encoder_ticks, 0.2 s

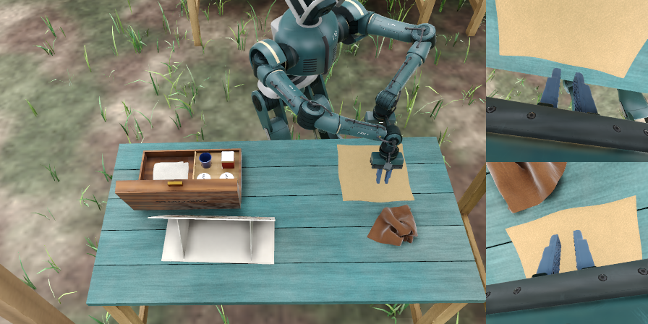R joints 91 8 -104 56 83 -78 87, 618 -80 95, 22 -16 -96, -59 -81 0, 20. L joints 102 20 -113 98 100 -71 37, 439 52 96, 0 0 -100, -60 -80 0, 20. Torso joints 371. Base. Camera 1128 -996 1558, -50 29 -82, 56 83 -4
3089,2135,860,2691,2996,1161,3040,20,3211,2276,765,3161,3182,1243,2471,20,371,0,0,2048

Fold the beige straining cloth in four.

3081,2134,860,2681,2993,1169,3030,20,3204,2273,763,3155,3177,1247,2473,20,371,0,0,2048
